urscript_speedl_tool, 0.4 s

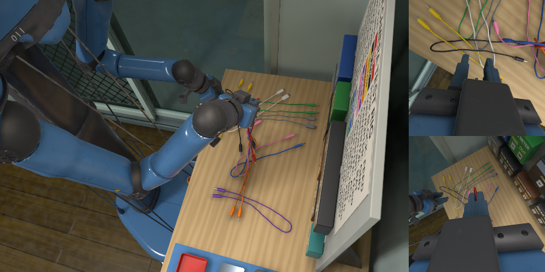R 5 773 502, 42 70 58, 81 0 -58, 3. L -95 1033 698, 48 88 5, 11 0 -99, 30. Base. Camera 1156, -14 87 47, 99 16 0

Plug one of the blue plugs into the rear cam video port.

speedl(in_tool([0.001, 0.003, -0.001, 0.00, 0.00, 0.00]), a=5) # right
rq_move(255) # right
speedl(in_tool([0.000, 0.000, 0.000, 0.00, 0.00, 0.00]), a=5) # left
rq_move(174) # left
set_base([0.000, 0.000, 0.000])
